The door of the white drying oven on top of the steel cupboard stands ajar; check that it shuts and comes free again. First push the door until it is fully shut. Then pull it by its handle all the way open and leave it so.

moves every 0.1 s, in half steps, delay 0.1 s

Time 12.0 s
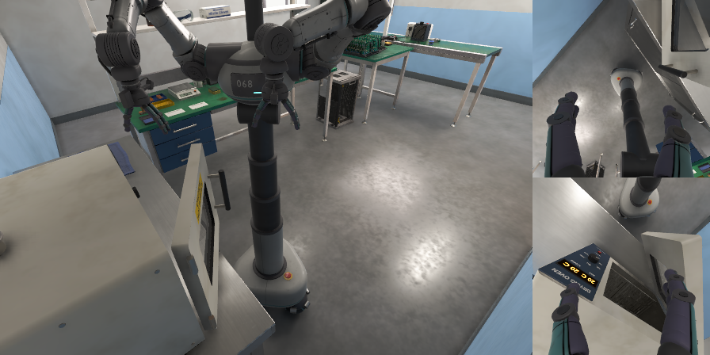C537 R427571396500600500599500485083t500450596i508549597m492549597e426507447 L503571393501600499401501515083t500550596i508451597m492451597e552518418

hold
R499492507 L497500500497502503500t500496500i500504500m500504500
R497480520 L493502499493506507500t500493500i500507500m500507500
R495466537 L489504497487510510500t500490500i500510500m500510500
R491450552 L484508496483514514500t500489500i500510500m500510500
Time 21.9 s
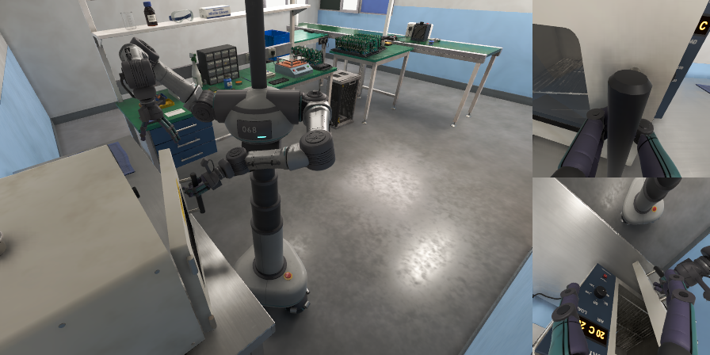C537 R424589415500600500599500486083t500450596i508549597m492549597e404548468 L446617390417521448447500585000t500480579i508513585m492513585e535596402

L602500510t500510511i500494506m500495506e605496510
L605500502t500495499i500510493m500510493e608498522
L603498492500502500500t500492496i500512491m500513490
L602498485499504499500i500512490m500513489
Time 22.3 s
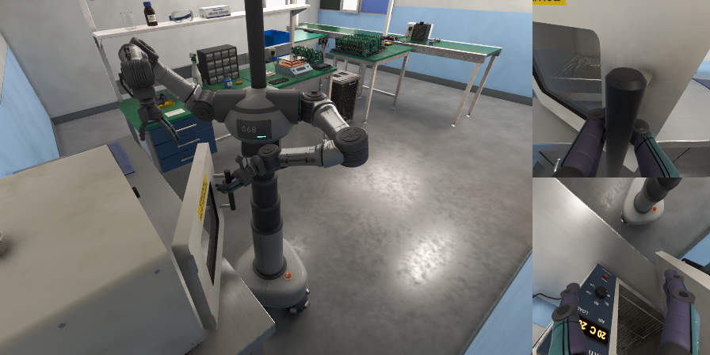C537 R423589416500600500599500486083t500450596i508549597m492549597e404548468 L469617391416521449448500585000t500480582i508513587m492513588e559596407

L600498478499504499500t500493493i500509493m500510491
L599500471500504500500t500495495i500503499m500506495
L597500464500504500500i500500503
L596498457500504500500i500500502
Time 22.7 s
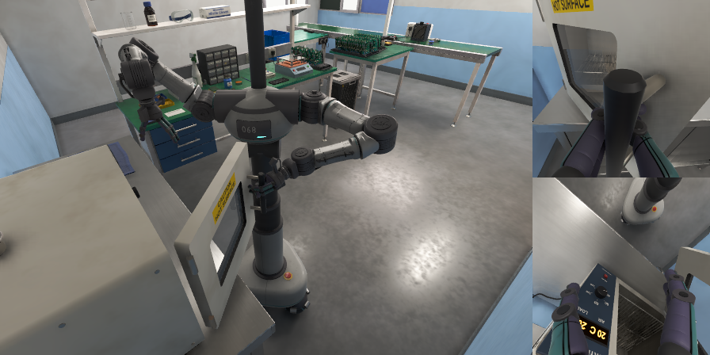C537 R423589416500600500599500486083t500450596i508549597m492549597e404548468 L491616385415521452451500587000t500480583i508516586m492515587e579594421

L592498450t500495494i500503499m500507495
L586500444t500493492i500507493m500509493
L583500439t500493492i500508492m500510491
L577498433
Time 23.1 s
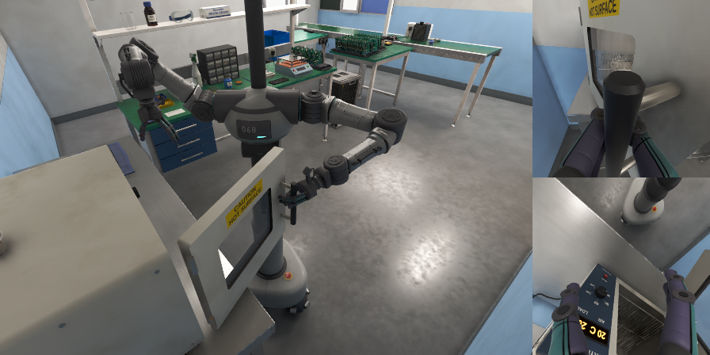C537 R423589416500600500599500486083t500450596i508549597m492549597e404548468 L510616372414521453452500588000t500479582i508516586m492515587e586596430

L572498427i500505496
L569498422
L562500417
L556500415
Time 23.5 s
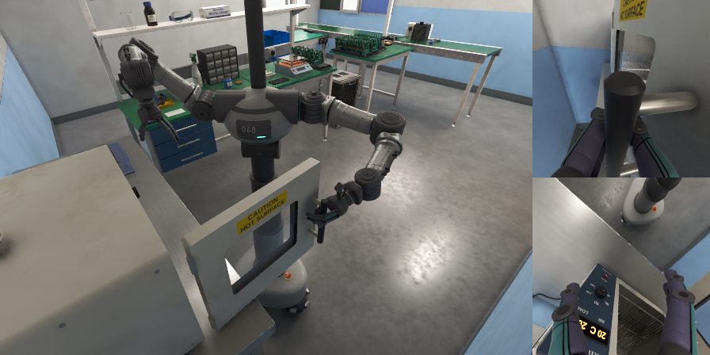C537 R423589415500600500599500486083t500450596i508549597m492549597e404548468 L524616354414521453452500588000t500479582i508516586m492516586e583597425

L547498415
L539498418
L529500436499502501500m500508493
L518500459499506501500
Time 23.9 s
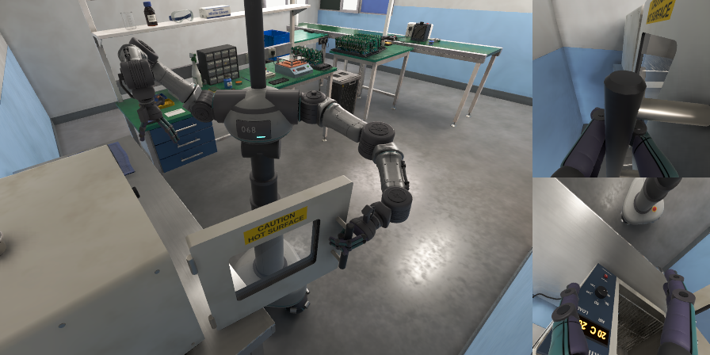C537 R423589415500600500599500486083t500450596i508549597m492549597e404548468 L531616337414521454453500588000t500479582i508516586m492516586e568599412

L511500480
Lt500493491
Lt500492490i500504497
hold
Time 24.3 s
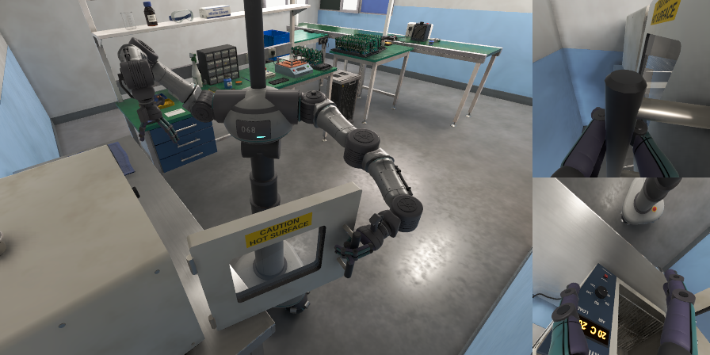C537 R423589415500600500599500486083t500450596i508549597m492549597e404548468 L532616335413521456455500589000t500479582i508516587m492516587e561600408

Lt500494494i500503498m500506494
L506500500t500497497i500501499m500503498
L508500497500498500500t500501500i500500499m500499500
L510500496500496500500
L510500496500494500500t500501499i500499500
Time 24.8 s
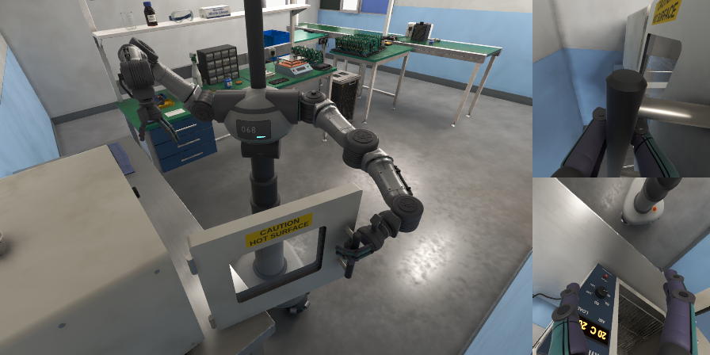C537 R423589415500600500599500486083t500450596i508549597m492549597e404548468 L532616334413521455454500589000t500481583i508517586m492515587e560600408

L511500494500492500500t500501500i500498501m500499500
L515500493500490500500t500507505i500492505m500494503
L518500490500490500500t500520511i500483508m500485507
L521500490499490501500t500530512i500477509m500479508
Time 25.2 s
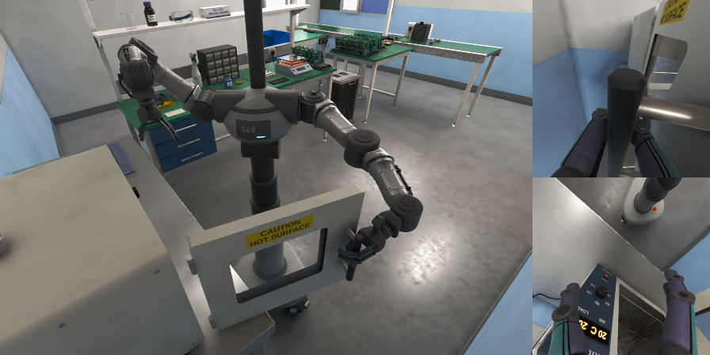C537 R423589415500600500599500486083t500450596i508549597m492549597e404548468 L533616332416522450448500586000t500483583i508514587m492513588e560599408

L523500491499490501500t500539512i500474509m500475508
L517500491500490500500t500539506i500474507m500475506
L507498490500492500500t500527503i500476505m500477504
L504498490500492500500t500511501i500481502m500482502
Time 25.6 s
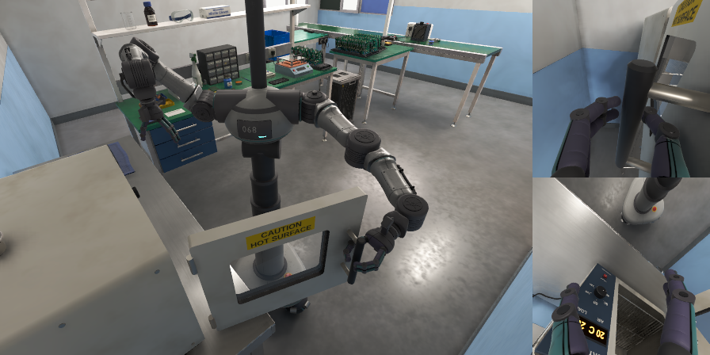C537 R424589416500600500599500486083t500450596i508549597m492549597e404548468 L538616330420521443442500582025t500524595i508487596m492487596e560600408

L506500491500490500500t500504501i500485501m500485501
L510500490500490500500t500505501i500487500m500487500
L513500490501490501500t500508501i500488500m500488500
L511500491500490500500t500510500i500488500m500488500
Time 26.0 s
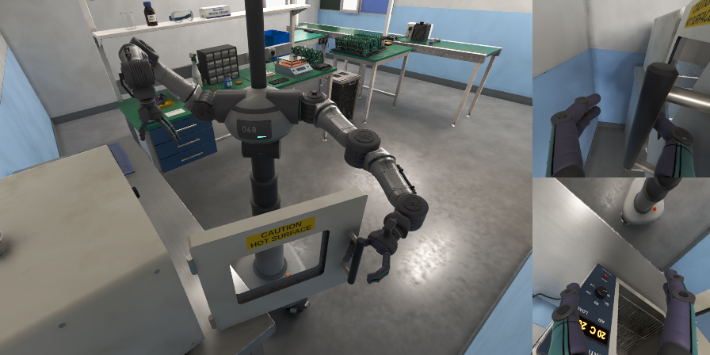C537 R423589416500600500599500486083t500450596i508549597m492549597e404548468 L540616328425521438436500577049t500531596i508470597m492470597e561600408

L511500494500492500500t500511500i500489500m500489500
L511500494500494500500t500514499i500489500m500489500
L508500491500492500500t500515498i500489500m500489500
L508498489500488500500t500512498i500491500m500491500
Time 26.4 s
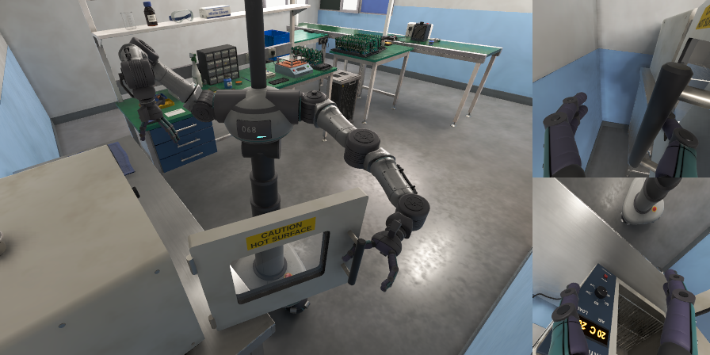C537 R423589416500600500599500486083t500450596i508549597m492549597e404548468 L542616326429521433432500573079t500547596i508456597m492456597e561600408

L510498490500488500500t500505500
L508500491500490500500
L507500490500490500500t500498502
L506500489500490500500t500497501
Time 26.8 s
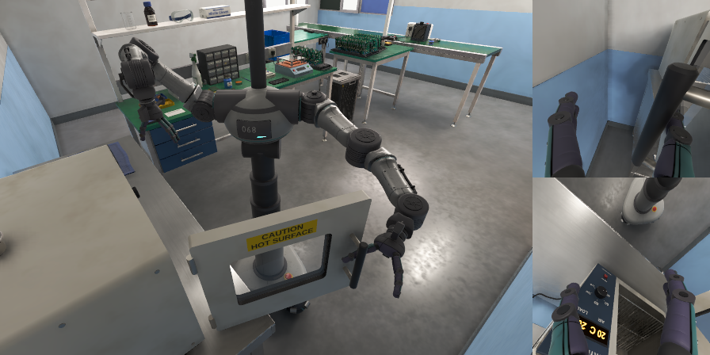C537 R423589416500600500599500486083t500450596i508549597m492549597e404548468 L544616323435521427426500567083t500553595i508451597m492451597e562599409

L506498489500490500500t500497501
L506498489500490500500
L506500491500490500500
L506500491500490500500
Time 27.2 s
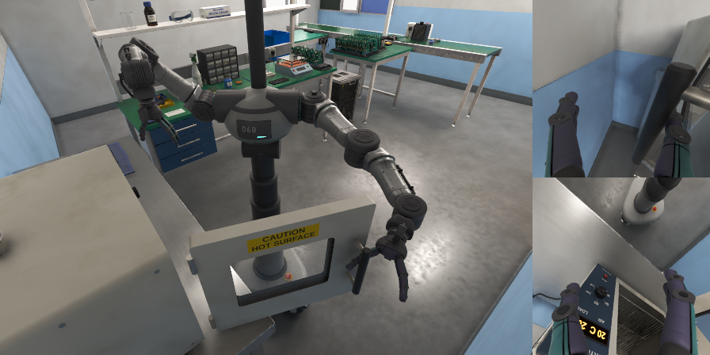C537 R423589416500600500599500486083t500450596i508549597m492549597e404548468 L545616321440521423421500561083t500550596i508451597m492451597e561599408

L507500490500490500500
L507498490500490500500
L507500490500490500500
L507500490500490500500
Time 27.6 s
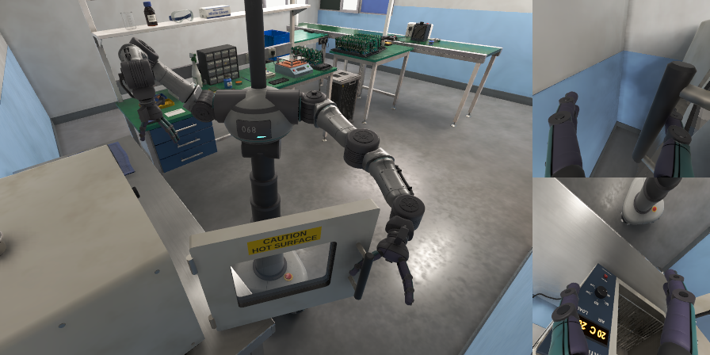C537 R423589416500600500599500486083t500450596i508549597m492549597e404548468 L547616319447521418416500555083t500550596i508451597m492451597e560599408

hold
hold
hold
L501498507501504499500t500498501
L504498516503510497500
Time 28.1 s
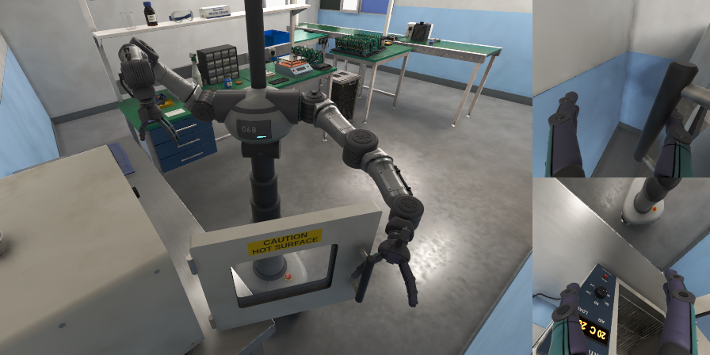C537 R423589416500600500599500486083t500450596i508549597m492549597e404548468 L547616318448521417415500553083t500551596i508451597m492451597e561599408

L520498520506510497500
L536498521506506497500
L557496525t500501500
L574496528500496500500
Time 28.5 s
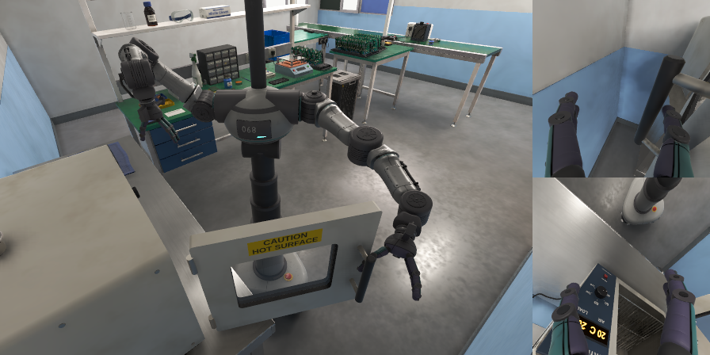C537 R423589416500600500599500486083t500450596i508549597m492549597e404548468 L553616322444525421418500558083t500549596i508451597m492451597e565598410

L581498532496492501500
L577500536494492503500
L560502531496494501500
L540502522496496501500
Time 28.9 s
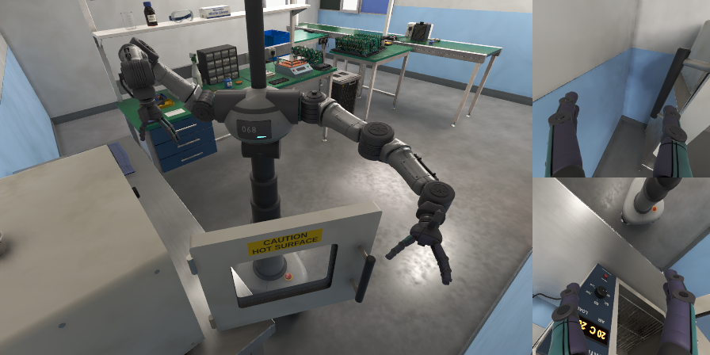C537 R424589416500600500599500486083t500450596i508549597m492549597e404548468 L570616329448523418415500553083t500550596i508451597m492451597e575598417

L520502511
L506500503
hold
hold
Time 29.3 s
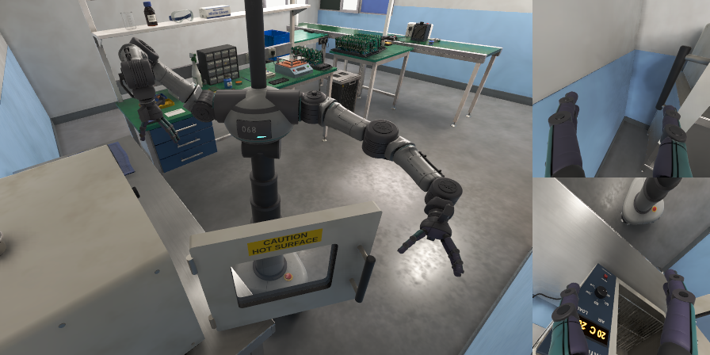C537 R423589416500600500599500486083t500450596i508549597m492549597e404548468 L574616331449521417415501553083t500550596i508451597m492451597e576599418

hold
hold
hold
hold
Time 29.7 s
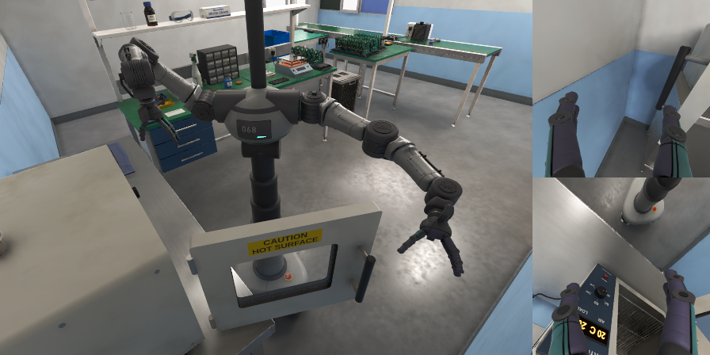C537 R423589416500600500599500486083t500450596i508549597m492549597e404548468 L574616331449521417415501552083t500550596i508451597m492451597e576599418

hold
hold
hold
hold
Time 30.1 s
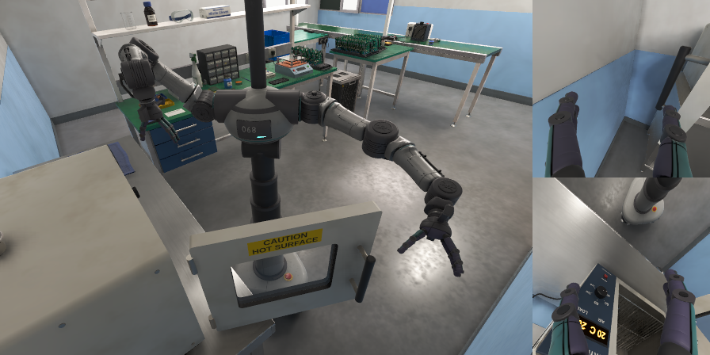C537 R423589416500600500599500486083t500450596i508549597m492549597e404548468 L574616331449521417415501553083t500550596i508451597m492451597e576599418

done
